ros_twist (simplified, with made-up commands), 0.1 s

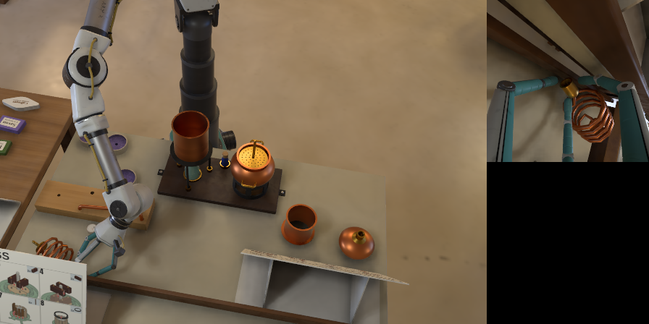R 637 -520 45, 23 -67 -70, -51 -70 51, 42, tips 0 -27 200, 23 14 200, -24 14 199. Base. Camera 1334 -332 1365, -57 23 -79, 31 95 6

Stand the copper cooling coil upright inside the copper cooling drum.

twist: {linear: {x: 0.000, y: 0.000, z: 0.000}, angular: {x: 0.00, y: 0.00, z: 0.00}}
gripper: {position: 0.033}
thumb: {thumb_x: 0.000, thumb_y: 0.015, thumb_z: 0.000}
index: {index_x: -0.012, index_y: -0.006, index_z: 0.000}
middle: {middle_x: 0.010, middle_y: -0.001, middle_z: 0.000}
cmd_vel: {linear: {x: 0.000, y: 0.000}, angular: {z: 0.00}}
